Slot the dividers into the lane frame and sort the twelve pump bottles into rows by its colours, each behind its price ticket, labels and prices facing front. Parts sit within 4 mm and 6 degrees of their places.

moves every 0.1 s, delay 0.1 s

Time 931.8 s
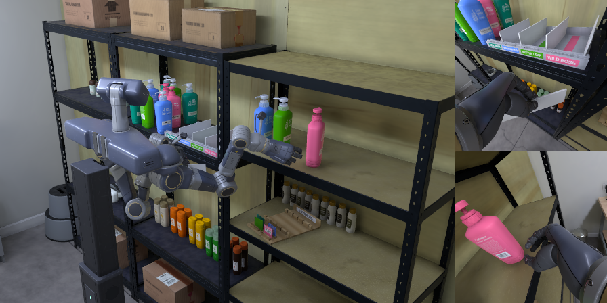C522 R566661659560548564573501431013t515533624i524561625m506560625r490540566l479539559e496703679 L451705744547588509507506400000t515462624i524448626m507447625r490457556l478458551e412727677

L483460527503498500500e545455499
L484460528504498500500e542457511
L485460529505498501500
L486461530505498501500
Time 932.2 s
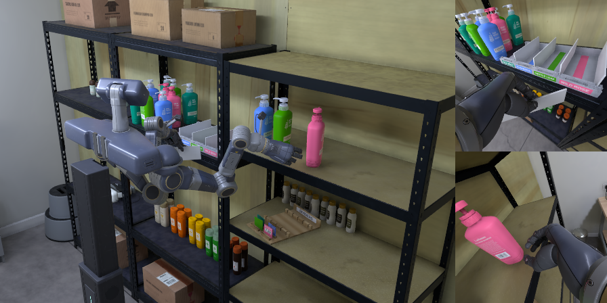C522 R566661659560548564573501431013t515533624i524561625m506560625r490540566l479539559e496703680 L445687756547587514509511401000t516462624i524448626m507447625r490457556l478458551e431707680

L487463532505497500500
L487465534505495499500
L488469537505494498500
L489473540505492498500
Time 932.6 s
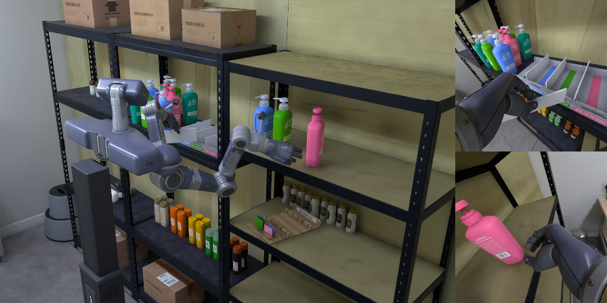C522 R566661659560548564573501431013t515533624i524561625m506560625r490540566l479539559e496703679 L440671772545586523515518403000t516462624i524448626m507447625r490457556l478458551e441691694

L491479543505490496500e508485529
L493484546505488494500e505492528
L496491548504486494500e502504534
L498497549503485494500e500511534
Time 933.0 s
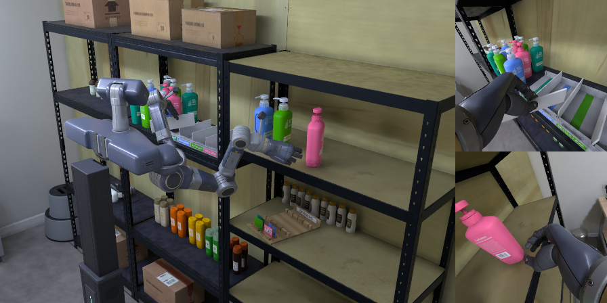C522 R566661659560547564573501431013t515533624i524561625m506560625r490540566l479539559e496703679 L437662792546581536532523408000t516462624i524448626m507447625r490457556l478458551e444687708

L500502549500485495500
L501505549497485496500
L503507550495486497500t502481493i499504498
L505508550493487499500
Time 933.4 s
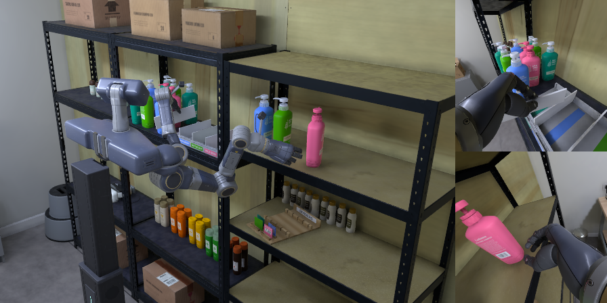C522 R566661659560548564573501431013t515533624i524561625m506560625r490540566l479539559e496703679 L438663815541580544553518417000t516462624i524448626m507447625r490457556l478458551e444686723

L506510548490488501500
L506512547488488502500
L506513544488489502500
L506512540489490501500
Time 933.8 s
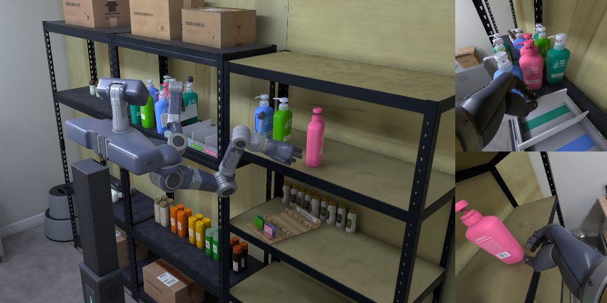C522 R566661659560548564573501431013t515533624i524561625m506560625r490540566l479539559e496703679 L442669837532587538567507427000t515462624i524448626m507447625r490457556l478458551e439677741

L505511533491492501500
L503511526493494501500
L501512515496496501500
L500512505498498500500
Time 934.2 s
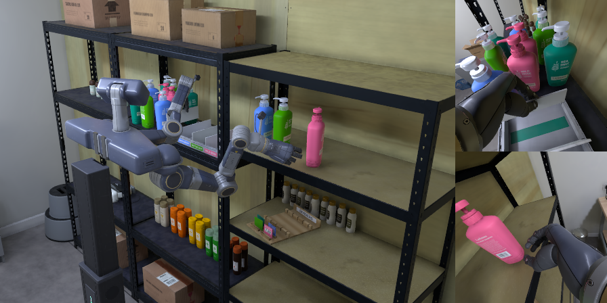C522 R566661660560548564573501431013t515533624i524561625m506560625r490540566l479539559e496703679 L444674851526592529575499434000t515462624i524448626m507447625r490457556l478458551e432670754

L500508500
hold
hold
hold
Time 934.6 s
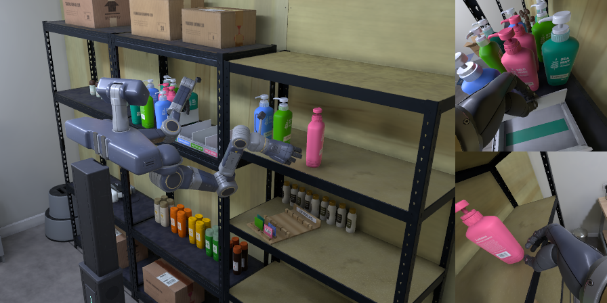C522 R566661659560547564573501431013t515533624i524561625m506560625r490540566l479539559e496703679 L444677851526592528576499435000t515462624i524448626m507447625r490457556l478458551e432671754

hold
hold
L499499498
hold
hold
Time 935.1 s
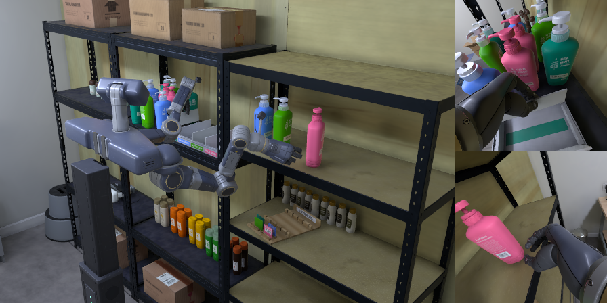C522 R566661659560548564573501431013t515533624i524561625m506560625r490540566l479539559e496703679 L444677851526592528576499435000t515462624i524448626m507447625r490457556l478458551e432671754

hold
L498500498501501501500
L498500498502502502500
L498500497502502503500e503502497
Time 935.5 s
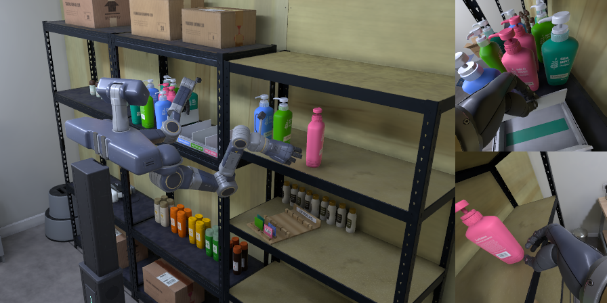C522 R566661659560548564573501431013t515533624i524561625m506560625r490540566l479539559e496703679 L444678851525592529575501434000t515462624i524448626m507447625r490457556l478458551e433672753

L498500497502502503500
L499500498502502502500
L498500498501501502500
hold
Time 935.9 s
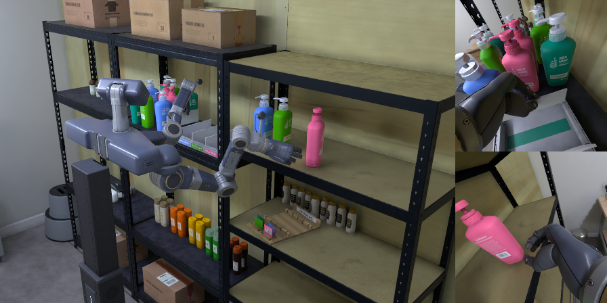C522 R566661659560548564573501431013t515533624i524561625m506560625r490540566l479539559e497703679 L444678850522593531573505432000t515462624i524448626m507447625r490457556l478458551e434674751

hold
hold
L499500500
L499501500501500499500
L499502500
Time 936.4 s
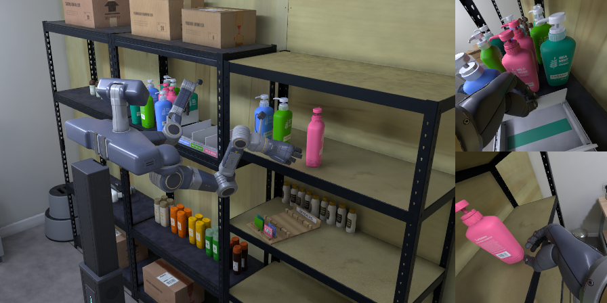C522 R566661659560548564573501431013t515533624i524561625m506560625r490540566l479539559e497703679 L444678851522593531573505432000t515462624i524448626m507447625r490457556l478458551e434674751

L499504499
L498504499
L498504499
L500503500
